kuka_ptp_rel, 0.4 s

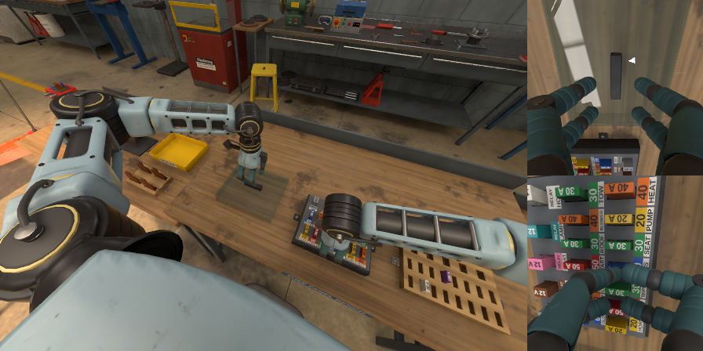R joints 85 24 -105 121 -115 91 97, 363 -67 71, 24 -19 -95, -97 -8 -23, 0, tips 1 0 132, 19 13 106, -19 12 106, -19 -12 105. L joints 91 63 -100 116 -94 81 57, 422 242 113, 1 0 -100, 100 6 1, 38, tips 19 27 131, 19 -27 131, -19 -27 131, -19 27 131. Torso joints 775. Base. Camera 115 37 588, 54 29 -79, 47 -88 0

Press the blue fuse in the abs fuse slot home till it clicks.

R: PTP_REL {A1 -0.12, A2 -5.56, A3 2.19, A4 -2.76, A5 2.03, A6 2.27, A7 1.93}
L: PTP_REL {A1 0.10, A2 0.53, A3 0.01, A4 0.90, A5 -0.20, A6 0.02, A7 0.39}
L: GRIP(37.9)
